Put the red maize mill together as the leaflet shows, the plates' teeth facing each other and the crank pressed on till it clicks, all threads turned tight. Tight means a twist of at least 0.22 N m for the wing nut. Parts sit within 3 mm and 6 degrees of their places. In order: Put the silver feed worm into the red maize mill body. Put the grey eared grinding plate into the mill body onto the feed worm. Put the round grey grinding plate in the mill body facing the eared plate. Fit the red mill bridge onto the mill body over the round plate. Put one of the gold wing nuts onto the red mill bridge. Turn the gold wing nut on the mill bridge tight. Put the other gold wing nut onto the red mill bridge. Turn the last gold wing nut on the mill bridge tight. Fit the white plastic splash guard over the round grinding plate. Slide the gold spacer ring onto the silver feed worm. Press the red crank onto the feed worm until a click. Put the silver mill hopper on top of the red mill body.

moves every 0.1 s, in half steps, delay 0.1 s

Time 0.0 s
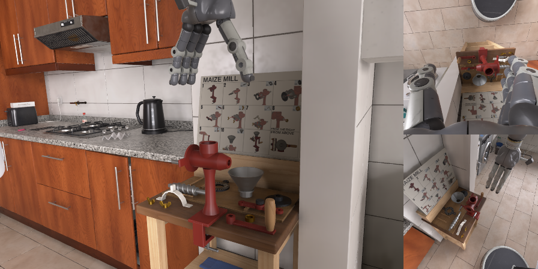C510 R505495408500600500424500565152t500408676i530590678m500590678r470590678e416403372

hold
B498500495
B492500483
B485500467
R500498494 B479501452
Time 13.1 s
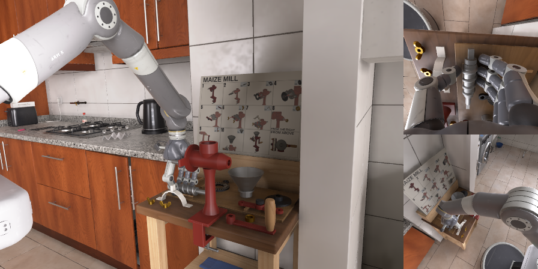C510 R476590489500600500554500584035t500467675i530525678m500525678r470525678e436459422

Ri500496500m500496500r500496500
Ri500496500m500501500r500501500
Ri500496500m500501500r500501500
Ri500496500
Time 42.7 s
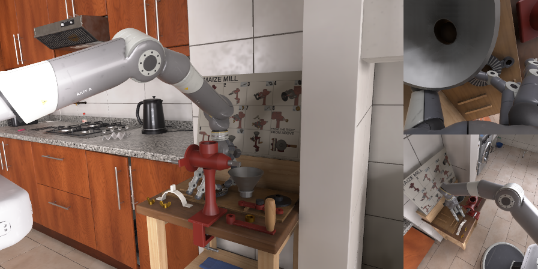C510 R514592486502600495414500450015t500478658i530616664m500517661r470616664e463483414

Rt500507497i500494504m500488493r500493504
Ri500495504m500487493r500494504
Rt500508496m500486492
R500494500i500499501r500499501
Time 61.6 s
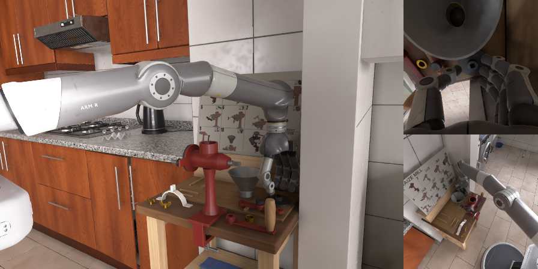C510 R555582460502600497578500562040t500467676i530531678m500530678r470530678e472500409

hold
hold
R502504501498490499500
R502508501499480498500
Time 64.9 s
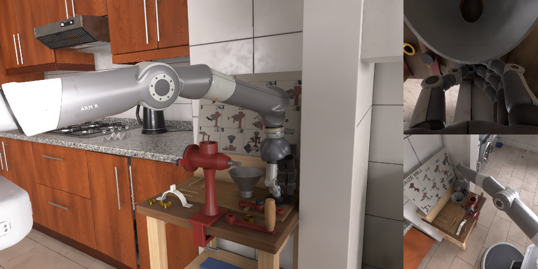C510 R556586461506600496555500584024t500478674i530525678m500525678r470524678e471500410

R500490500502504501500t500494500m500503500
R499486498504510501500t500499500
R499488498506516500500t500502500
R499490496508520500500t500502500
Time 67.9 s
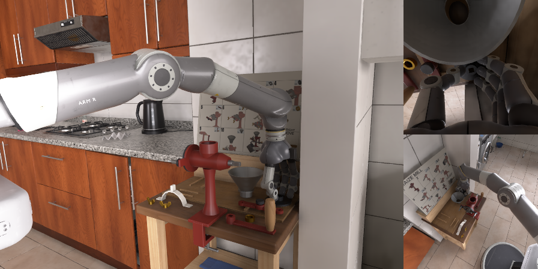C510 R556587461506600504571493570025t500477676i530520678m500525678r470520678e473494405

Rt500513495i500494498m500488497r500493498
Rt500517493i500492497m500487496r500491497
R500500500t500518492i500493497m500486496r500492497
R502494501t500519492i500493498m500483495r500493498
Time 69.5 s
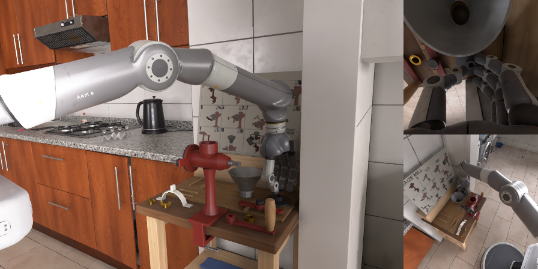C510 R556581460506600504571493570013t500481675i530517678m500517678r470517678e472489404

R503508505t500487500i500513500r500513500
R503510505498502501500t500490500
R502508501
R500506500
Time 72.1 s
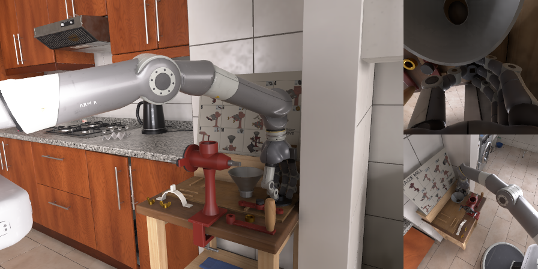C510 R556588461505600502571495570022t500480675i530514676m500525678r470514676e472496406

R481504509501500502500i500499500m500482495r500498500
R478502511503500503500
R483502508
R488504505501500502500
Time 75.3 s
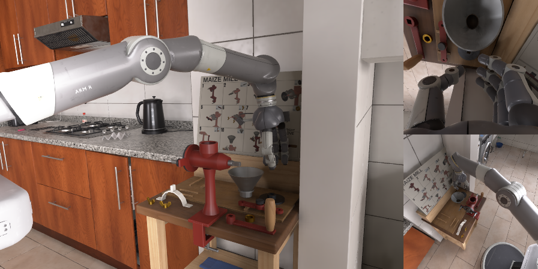C510 R553561466512599494539501592026t500474675i530524678m500523678r470524678e466485411

R458486526485466494500t500499501i500501501m500501501r500501501
R455490527485466496500
R453494526484466498500r500501501
R453500526484468498500
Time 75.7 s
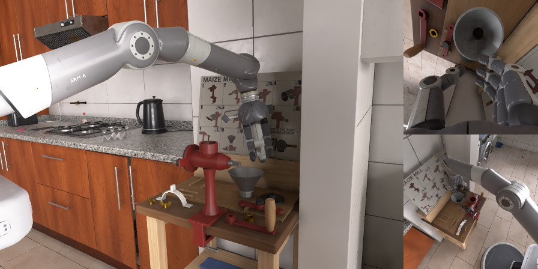C510 R545558471518598488517509598024t500476675i530523678m500523678r470523678e459477415

R453500526482468497500
R451504528482468497500
R453508528482468499500
R456510525482468499500
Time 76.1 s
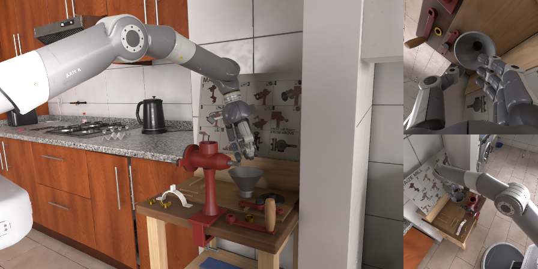C510 R535558477523595481492521597026t500474676i530524678m500524679r470524678e452472419

R456512525481468501500
R458510524479468500500
R463512523479468500500
R469514522479470502500
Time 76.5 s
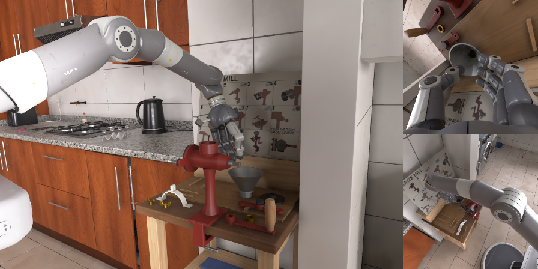C510 R524560483530592473466537586026t500474676i530524679m500524679r470524678e446472425

R476516520479470502500
R483516516481470503500
R489516511481474503500
R500516506485480502500
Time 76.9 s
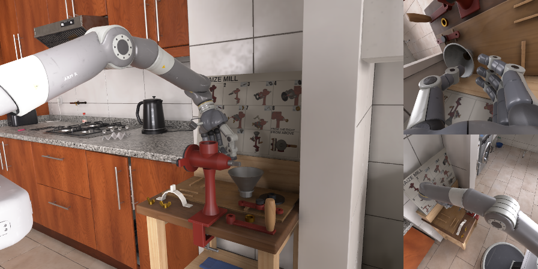C510 R518564488535587467446548569026t500474676i530524679m500524679r470524678e442476431

R504518501489486501500
R507514496494492500500
R505510495
hold
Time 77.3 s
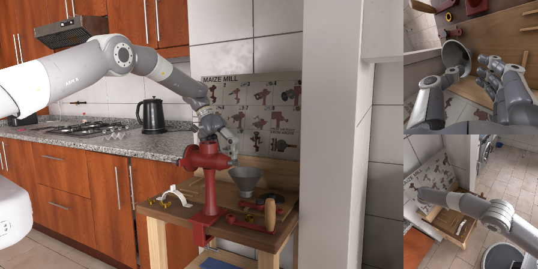C510 R519567488538585463438553558026t500474676i530524679m500524679r470524678e441481433

hold
hold
R503508497
R508518494
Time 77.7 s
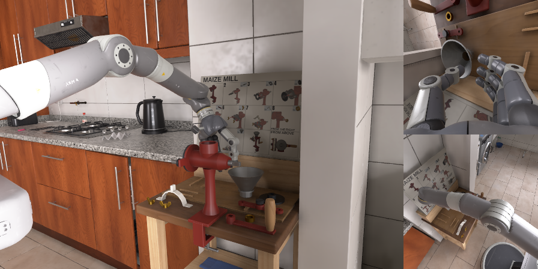C510 R519568488539585464438553558026t500474676i530524679m500524679r470524678e441481433

R511524491
R511524489501500498500e515504492
R509522490e513504491
R506518493e507504496
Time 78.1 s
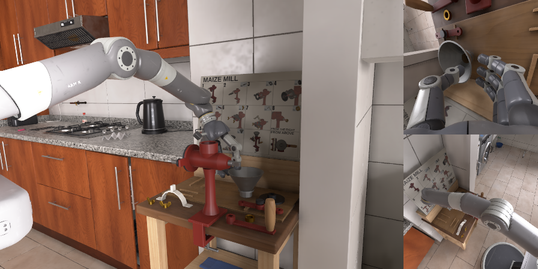C510 R522573485539585463438553558026t500474676i530524679m500524679r470524678e444482433

R505510497e502502499
R502506499
hold
hold
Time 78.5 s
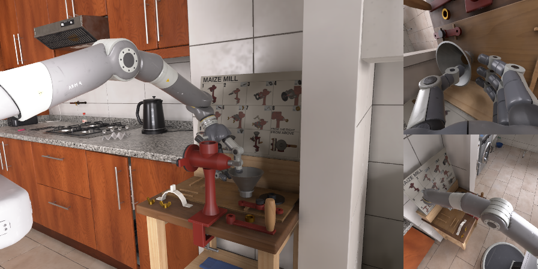C510 R523575485539585464438553558026t500474676i530524679m500524679r470524678e445483432

Rt500505500i500495500m500495500r500495500
Rt500506500i500494500m500494500r500494500
Ri500494500m500494500
Rt500506500i500494500m500494500r500494500
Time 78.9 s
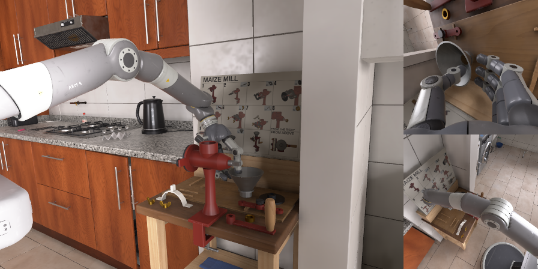C510 R523575485539585464438553558018t500478676i530520679m500520679r470520678e445483432

Rt500506500i500494500m500494500r500494500
Ri500494500m500494500r500494500
Rt500506500i500494500m500494500r500494500
Rt500506500i500494500m500494500r500494500
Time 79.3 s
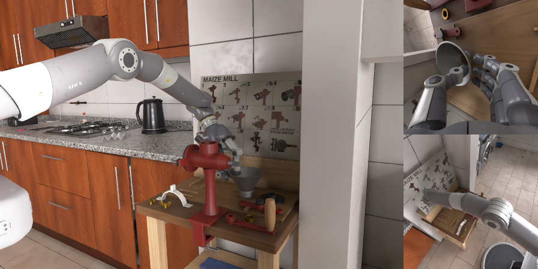C510 R523575485539585464438553558006t500484676i530513679m500513679r470513678e445483432

Rt500506500i500494500m500494500r500494500
Rt500503499i500498499m500497499r500498499
Rt500513493i500494496m500492495r500494496
Rt500523487i500489494m500486493r500489494
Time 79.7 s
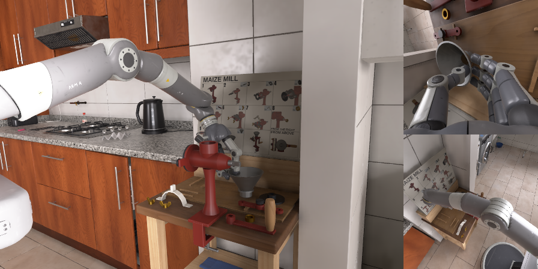C510 R523575485539585464438553558000t500487677i530508678m500510679r470508678e445483432

Rt500528483i500487493m500482491r500487493
Rt500526485r500490495
Ri500489495m500480491r500489495
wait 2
R498492499
R495486503500498500500
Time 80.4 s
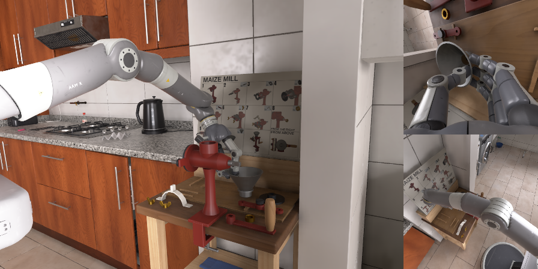C510 R523576485539585464438553558000t500490674i530504676m500510678r470504676e445483432

R488482507500496500500
R480480511500494500500
R471480521500490500500
R461486527500486500500
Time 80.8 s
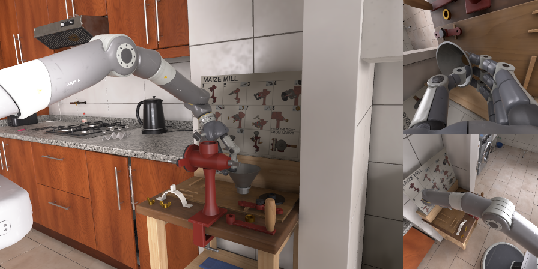C510 R520572486540585465437553556000t500490674i530504676m500510678r470504676e443480432

R452492532498484499500
R445496534498484499500
R447500535501484498500
R454502531500484500500
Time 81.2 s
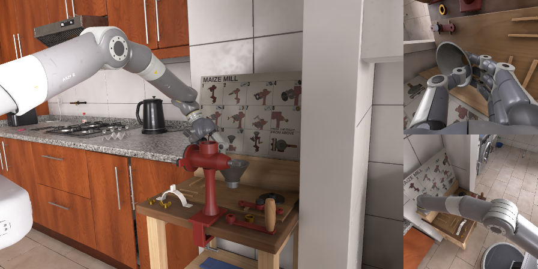C510 R512571492543585469431553549000t500490674i530504676m500510678r470504676e438475433

R464506523500488500500
R474508518500490500500
R482506512
R490502506500498500500
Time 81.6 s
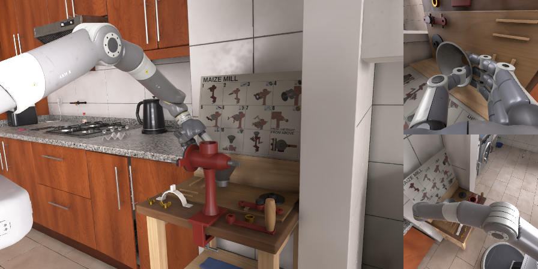C510 R502572499547585474426553541000t500490674i530504676m500510678r470504676e434473434

R495502503500498500500
hold
hold
hold
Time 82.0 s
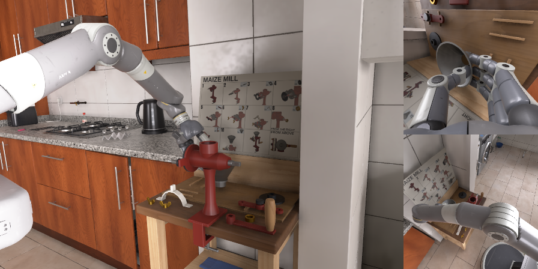C510 R501573500547585475425553540000t500490674i530504676m500510678r470504676e433473435

R500504500
R500510500
R500512500
R500508500
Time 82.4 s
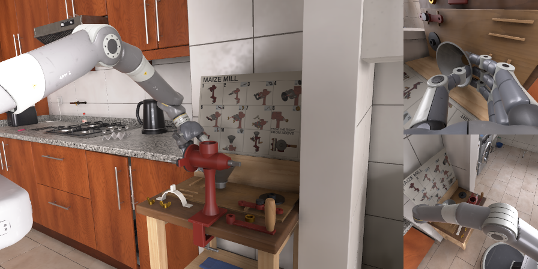C510 R501574500547585475425553540000t500490674i530504676m500510678r470504676e433474435

R501504498
R501504498t500519490i500492496m500485493r500492496
Rt500507497i500497499m500495498r500497499
Rt500499500i500501500m500501500r500501500
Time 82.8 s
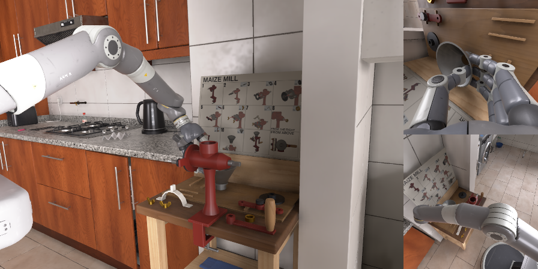C510 R501576500547585475425553540000t500490675i530504676m500510678r470504676e433474435

Rt500498500i500502500m500502500r500502500
Rt500497500i500503500m500503500r500503500
Rt500496500i500504500m500504500r500504500
Rt500490500i500511501m500508500r500511501
Rt500492501i500511502m500506500r500511502
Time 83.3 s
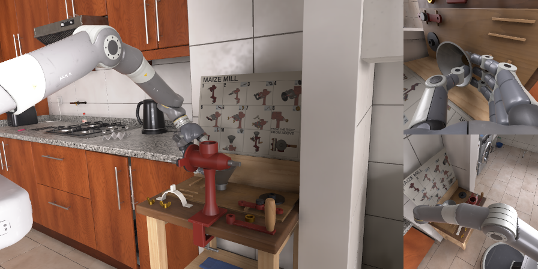C510 R501575500547585475425553540004t500487675i530507676m500514678r470507676e433474435

hold
Ri500505501r500505501
hold
Rt500499500
hold
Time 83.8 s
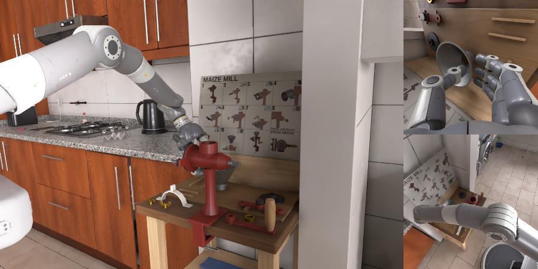C510 R501575500547585475425553540018t500479676i530519678m500520678r470519678e433474435

hold
R495492503t500495500i500504500m500504500r500504500
R490482506t500496500
R483468508t500492500i500508500m500507500r500508500
R478458511t500497500i500504500m500503500r500504500
R478446511t500491500i500509500m500509500r500509500
